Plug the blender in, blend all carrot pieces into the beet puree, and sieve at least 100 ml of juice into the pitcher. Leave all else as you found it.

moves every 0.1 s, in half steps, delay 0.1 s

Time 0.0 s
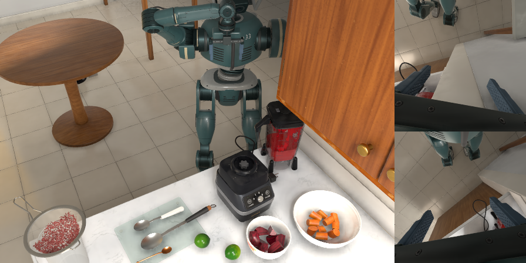C542 R526710599501600500600499498110e452670607 L606731592499600500600501499110e658679645

hold
R500494500 L500494500
R500482500e500482500 L500482500e500482500
R500466500e500464500 L500466500e500464500
R500454500e500456500 L500454500e500456500
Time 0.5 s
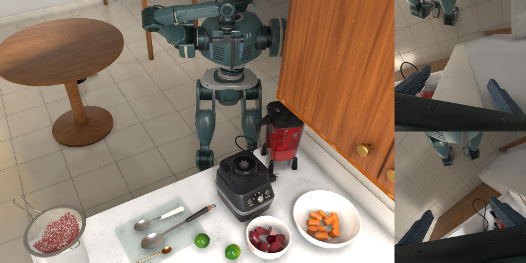C542 R526707599501600500600499498110e452668607 L606728592499600500600501499110e658677646

R500450500e502456501 L500450500e498456501
R500454500e502458499 L500454500e498458501
R500458500e500460500 L500458500e500458500
R500462500e500460500 L500462500e500460500
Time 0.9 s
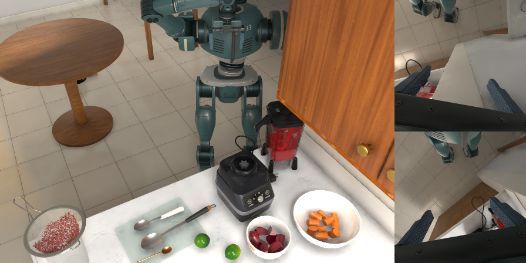C542 R526697599501600500600499498110e453659607 L606717592499600500600501499110e658667646

R500470500e498462499 L500470500e502464499
R500486500e498476499 L500486500e503476497
hold
hold
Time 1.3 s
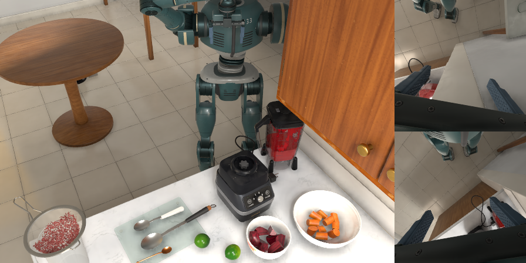C542 R526692599501600500600499498110e452651607 L606712592499600500600501499110e658660645

hold
hold
R496498493492500500500
R490496484484500500500
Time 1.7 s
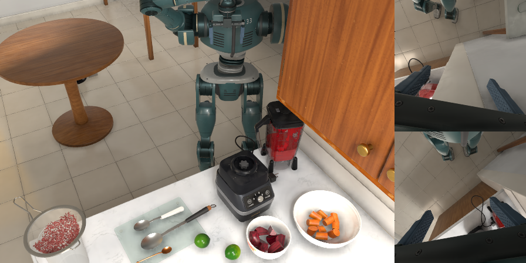C542 R526692599501600499600499498110e452651607 L606713592499600500600501499110e659660645

R483494474475500500500
R477492467469500500500
R476490463465500501500
R476490463463498501500
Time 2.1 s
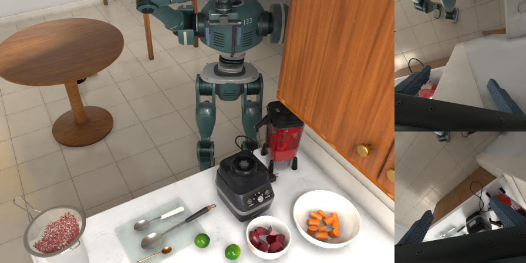C542 R522690593500598479600499498110e449650609 L606712592499600500600501499110e659660645

R478490462463498501500e476494525
R476490465465500501500e476494525
R476490465465500501500
R478490464465500501500
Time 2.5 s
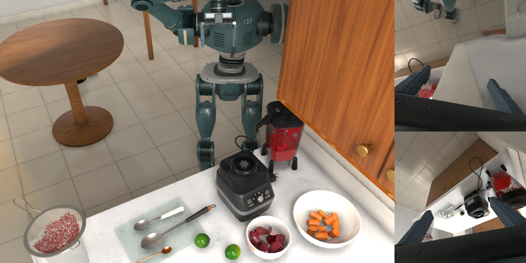C542 R517688585500588453600500499110e443649614 L606712592499600500600501499110e659660645

R482490472473500501500
R487492483482500501500
R494496491490500501500
hold
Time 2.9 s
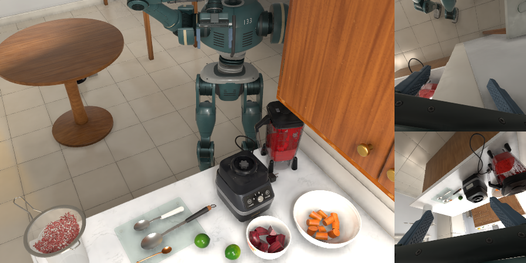C542 R513686579499578437600500499110e439650617 L606712592499600500600501499110e659660645

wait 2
R502502501501500498500
R508506506504500493500
R516514512509502487500e496502501
R523520519516502481500e496502501
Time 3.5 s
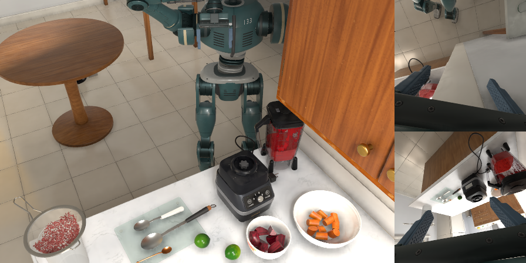C542 R514687580501579438600498498110e439651617 L606712592499600500600501499110e659660645

R532524527522504474500e495506497
R540526535528508466500e495508495
R547526544534512462500e494510493 L500500500
R555524552540514456500e494514491
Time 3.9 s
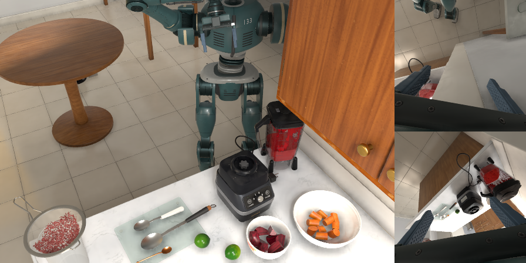C542 R521692585515586451597479493110e438651617 L606712592499600500600501499110e659660645

R561518560549518452500e492516492
R565506568559524447500e492516492
R569492573566530445500e489518490
R571476572575534445500e489520490
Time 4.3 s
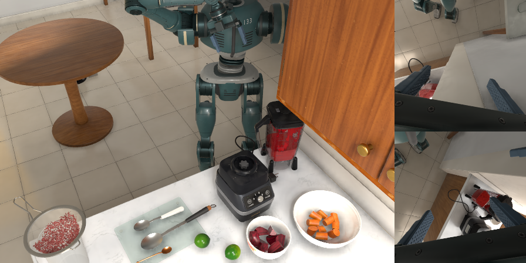C542 R534696598542588479582453467110e436654615 L606712592499600500600501499110e659660645

R572458568583540447500e489522488
R567438557594544447500e489522490
R563420542602546448500e487524491
R553408519609548451500e487526489
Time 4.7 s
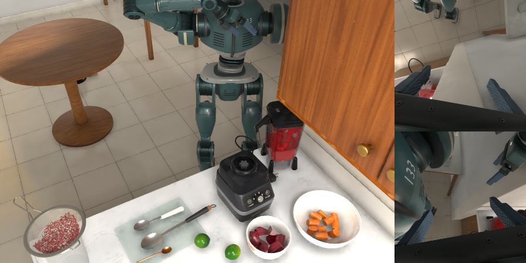C542 R550687613574566511545463419110e434658613 L606712592499600500600501499110e659660645

R544400493618550455500e487528489
R530400465623550455500
R519410439623550457500
R505424418624548459500
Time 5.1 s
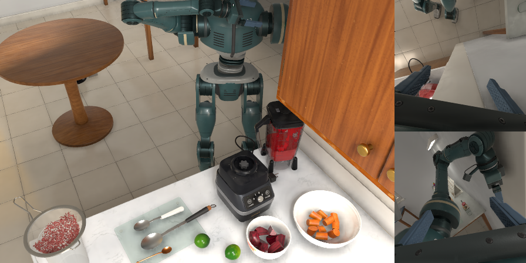C542 R559666612597520516508536407110e432664611 L606713592499600500600501499110e659660645

R493446401622546462500
R480470385622546462500
R468496378622546462500
R455522377618548463500e492520494
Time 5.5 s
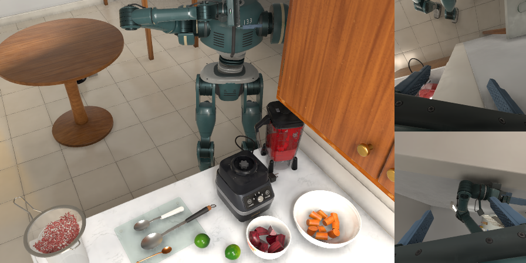C542 R558654591598488482507596473110e430669609 L606712592499600500600501499110e658660645

R445550384613550464500e493516498
R438572398607550466500e493518498
R434588414601552467500
R430600431594554471500
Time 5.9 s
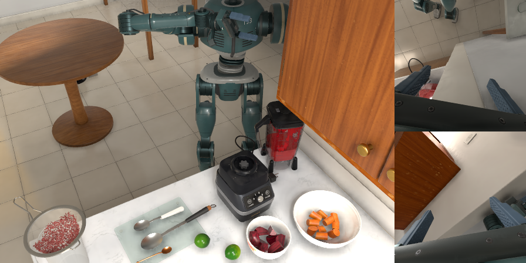C542 R546663566580497440539579548110e428674608 L606712592499600500600501499110e659660645

R430606452587552475500
R428606471577552480500
R430602487568550484500
R435594503561548488500
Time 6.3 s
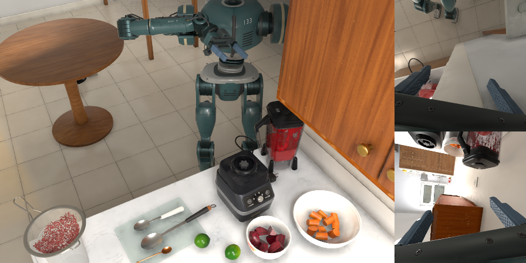C542 R530686554554530422574527562110e427678607 L606712592499600500600501499110e659660645

R443576511548542496500
R456556514533534500500
R465542515523528502500
R471534514519524503500
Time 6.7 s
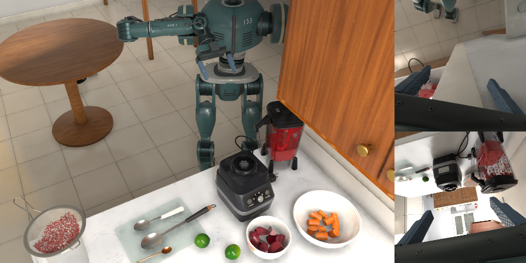C542 R518704556532557424592502540110e426680607 L606712592499600500600501499110e659660645

R474524513515520502500
R482518509509514502500e503504495
R487512507507508502500e503506495
hold
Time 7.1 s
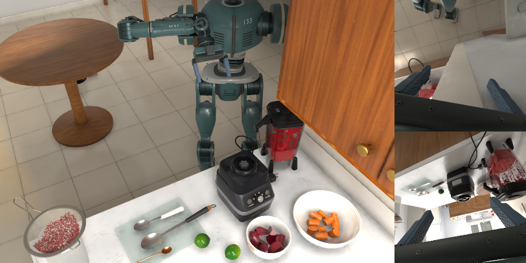C542 R512710559520566427597500526110e427680606 L606712592499600500600501499110e659660645

R498500501500502500500
hold
hold
hold
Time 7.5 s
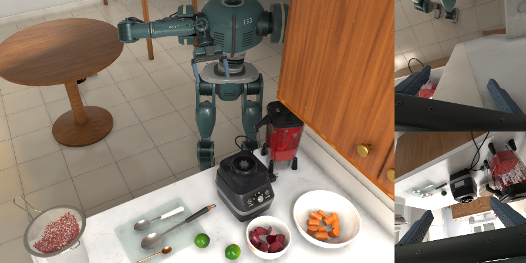C542 R512710559518567428597500524110e427680606 L606712592499600500600501499110e659660645

B500499501
B501497504
B501495507
B501493510
B502490513
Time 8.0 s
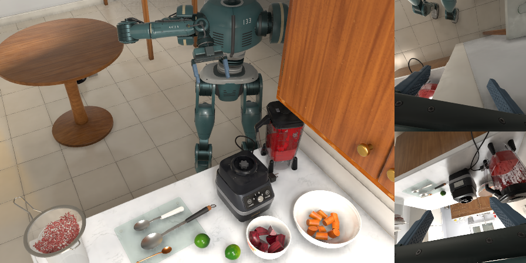C542 R512710559519567428597500525110e427680604 L606712592499600500600501501110e658660647

B503488517
B503486519
B503484522
B504482525
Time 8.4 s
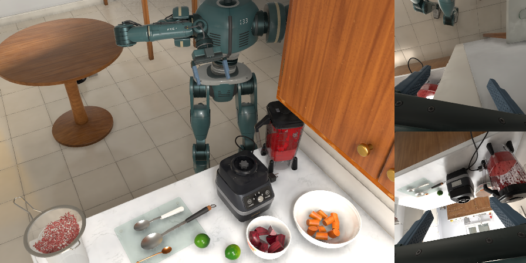C542 R512710556523567429595500531110e425680598 L604712595499600500600501506110e654660651

R500500500 B505480528
B505478530
B505476532
B506475535
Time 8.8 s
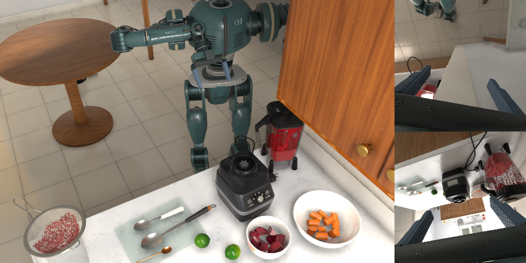C542 R513710552529567431592500539110e423680587 L601712599499600500599501515110e646660659

B506473537
B507471539
B507470541
B507469544
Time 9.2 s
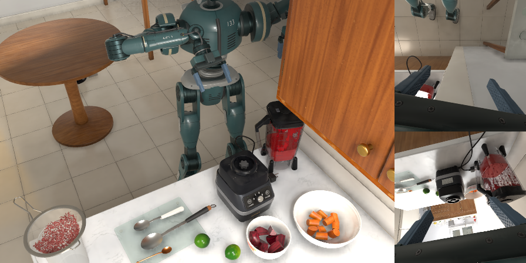C542 R515710548537567435587500549110e421680571 L597712604499600500597501526110e635660669

B508468545
B508466547
B508465548
B509464550
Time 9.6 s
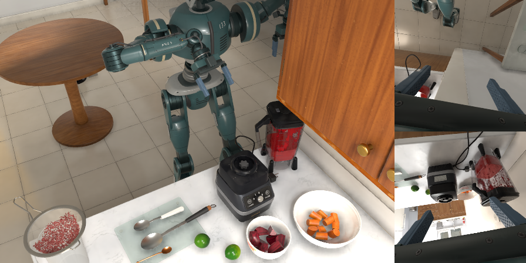C542 R518710542546567441579500561110e422680553 L591712610499600500592501540110e620660679

B509463551
B509462552
B509462552
B510462553
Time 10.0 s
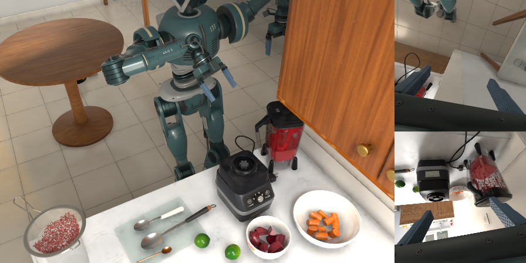C542 R522710536554567449568500573110e425680532 L584712615499600500584501554110e601660688

B510461554
B510461555
B510461554
B510461554
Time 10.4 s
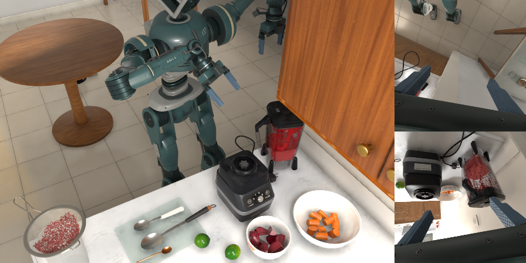C542 R528710531562567459555500583110e433680511 L575712619499600499574501567110e580660694

B509460554
B509461554
B510462553
B510462553
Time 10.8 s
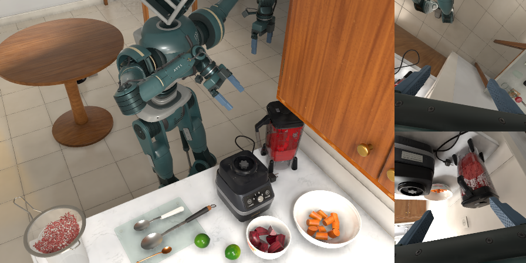C542 R534710527568567470541500591110e444680491 L566712621499600499562501578110e558660696

B509462552
B509463551
B509465549
B508466548
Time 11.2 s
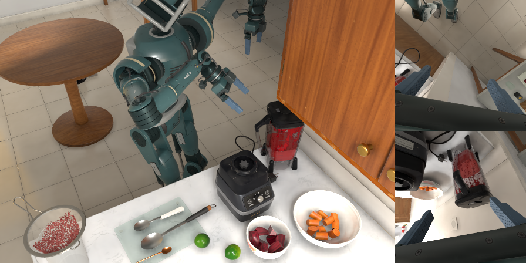C542 R539710524572567480527500596110e457680474 L558712622499600499550501586110e538660695

B508466546
B508467545
B507469543
B507471541
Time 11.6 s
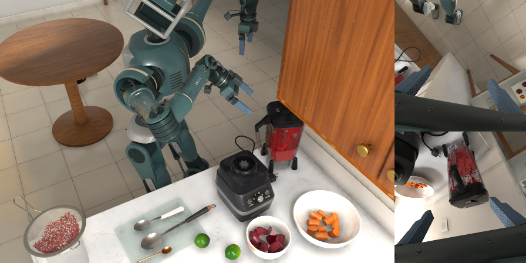C542 R546710522574567492511500599110e472680460 L549712622500600499536501593110e519660690

B507472539
B506473537
B505475535
B505476532
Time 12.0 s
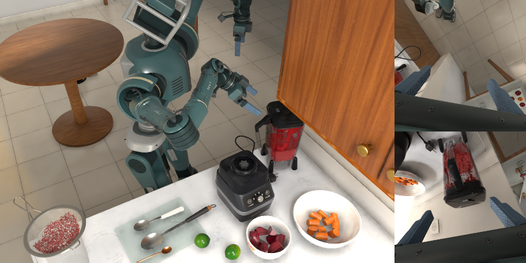C542 R552710521574567500500500600110e485680451 L542712621500600499524501597110e504660685

B505478529
B505480527
B504483525
B503485522
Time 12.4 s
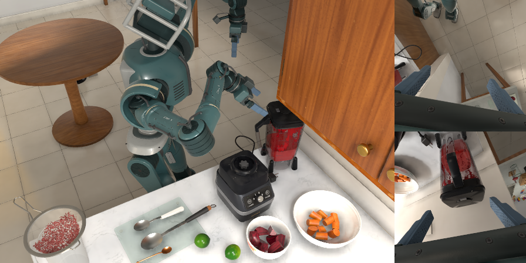C542 R556710521574567507491500600110e496680445 L538712619500600499516501599110e493660680

B503487518
B502488515
B502490513
B501493510
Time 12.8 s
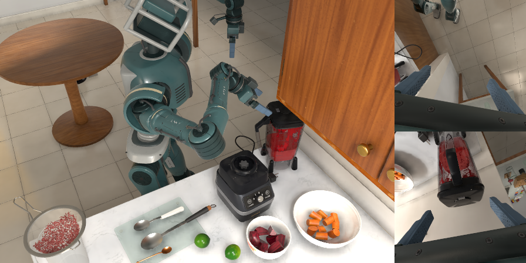C542 R558710521574567511485500599110e503680442 L535712618500600499510501599110e487660676

B501496507
B501498503
hold
hold
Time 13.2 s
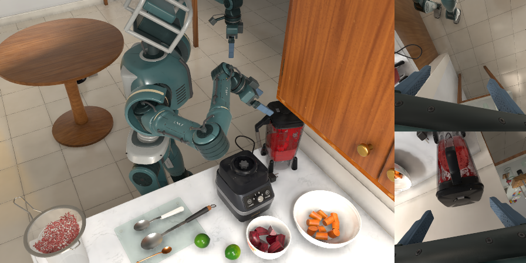C542 R559710521573567512484500599110e506680441 L534712618500600499509501600110e484660674

hold
hold
R498516501500500500460
R498536501500500500460
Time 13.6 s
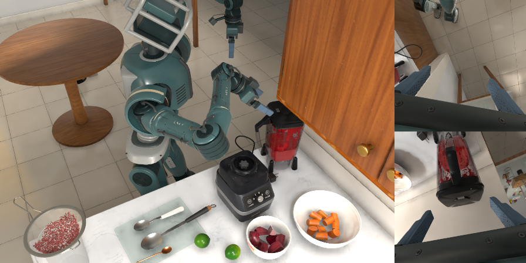C542 R559711521574567512484500599110e506680441 L534712618500600499509501600110e484660674

R496564501500500500460
R494586502500502500460
R494594502500502500460e515544502
R497594503500500500461e514544505
